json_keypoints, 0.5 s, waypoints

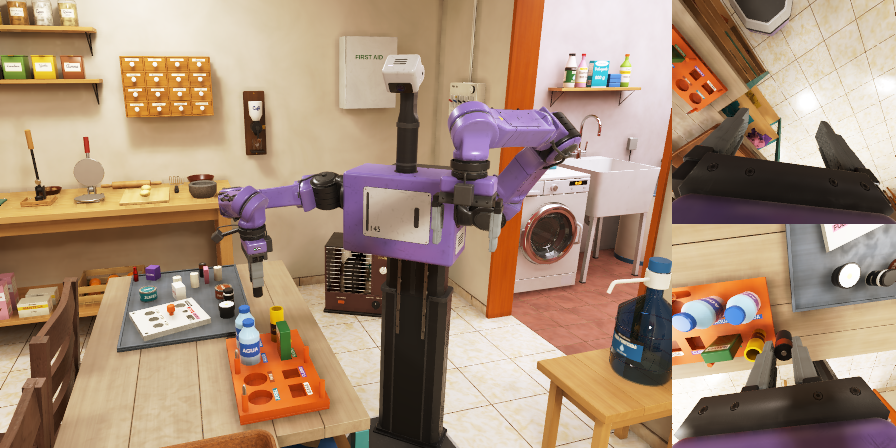R 425 -275 1014, -8 -1 -100, -68 -73 6, 24. L 520 273 1231, 0 0 -100, 0 100 0, 94. Base. Camera 1445 456 1534, -86 -42 -29, -44 90 0
{"right": {"points": [433.9, -274.1, 1133.2, 439.8, -259.2, 1012.2, 409.4, -291.6, 1014.9]}, "left": {"points": [519.9, 273.0, 1350.9, 519.8, 330.2, 1231.0, 519.8, 216.2, 1230.8]}, "base": [0.0, 0.0, 0.000]}

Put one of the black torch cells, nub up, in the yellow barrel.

{"right": {"points": [458.6, -204.6, 1125.2, 457.9, -192.2, 1004.3, 431.5, -220.4, 1007.8]}, "left": {"points": [519.7, 273.6, 1350.9, 519.5, 330.7, 1231.0, 519.5, 216.7, 1230.9]}, "base": [0.2, 0.0, 0.000]}
